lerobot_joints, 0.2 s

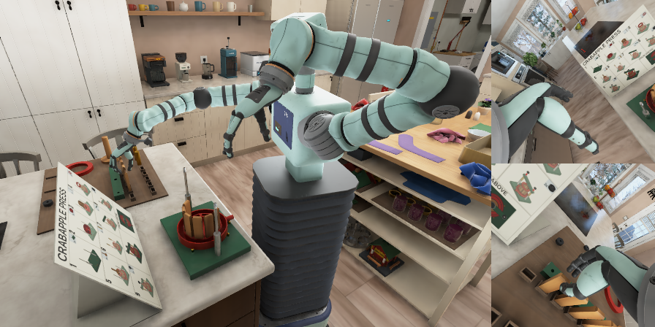R joints 81 36 -74 58 87 -58 43, 670 -124 116, 0 0 -100, 96 28 0, 22, tips 13 22 104, 18 57 106, 3 57 105. L joints 53 135 -19 122 140 -92 79, 312 391 423, 0 0 -100, -91 -42 0, 81, tips 13 10 103, 18 -89 104, 3 -90 105. Torso joints 333. Base. Camera 433 847 644, -22 -84 -49, -97 24 1
{"right_j1.pos": 81.3, "right_j2.pos": 35.9, "right_j3.pos": -74.3, "right_j4.pos": 57.6, "right_j5.pos": 87.4, "right_j6.pos": -58.1, "right_j7.pos": 43.4, "right_grip.pos": 27, "right_thumb_x.pos": 12.7, "right_thumb_y.pos": 22.3, "right_thumb_z.pos": 104.1, "right_index_x.pos": 17.5, "right_index_y.pos": 57.0, "right_index_z.pos": 105.8, "right_middle_x.pos": 3.3, "right_middle_y.pos": 56.7, "right_middle_z.pos": 104.8, "left_j1.pos": 53.1, "left_j2.pos": 134.6, "left_j3.pos": -18.8, "left_j4.pos": 122.2, "left_j5.pos": 139.8, "left_j6.pos": -92.2, "left_j7.pos": 78.9, "left_grip.pos": 100, "left_thumb_x.pos": 12.7, "left_thumb_y.pos": 10.3, "left_thumb_z.pos": 103.3, "left_index_x.pos": 17.8, "left_index_y.pos": -89.0, "left_index_z.pos": 104.3, "left_middle_x.pos": 3.4, "left_middle_y.pos": -89.5, "left_middle_z.pos": 105.2, "t1.pos": 332.7, "forward.pos": 0.0, "left.pos": 0.0, "turn_left.pos": 0.0}

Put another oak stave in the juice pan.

{"right_j1.pos": 79.6, "right_j2.pos": 35.0, "right_j3.pos": -74.3, "right_j4.pos": 56.7, "right_j5.pos": 86.0, "right_j6.pos": -56.1, "right_j7.pos": 42.2, "right_grip.pos": 27, "right_thumb_x.pos": 12.9, "right_thumb_y.pos": 22.3, "right_thumb_z.pos": 104.0, "right_index_x.pos": 17.5, "right_index_y.pos": 56.7, "right_index_z.pos": 105.7, "right_middle_x.pos": 3.3, "right_middle_y.pos": 56.7, "right_middle_z.pos": 104.7, "left_j1.pos": 53.2, "left_j2.pos": 134.7, "left_j3.pos": -18.9, "left_j4.pos": 122.2, "left_j5.pos": 139.9, "left_j6.pos": -92.2, "left_j7.pos": 78.9, "left_grip.pos": 100, "left_thumb_x.pos": 12.7, "left_thumb_y.pos": 10.3, "left_thumb_z.pos": 103.3, "left_index_x.pos": 17.8, "left_index_y.pos": -89.0, "left_index_z.pos": 104.3, "left_middle_x.pos": 3.4, "left_middle_y.pos": -89.5, "left_middle_z.pos": 105.2, "t1.pos": 332.7, "forward.pos": 0.1, "left.pos": 0.2, "turn_left.pos": 0.0}
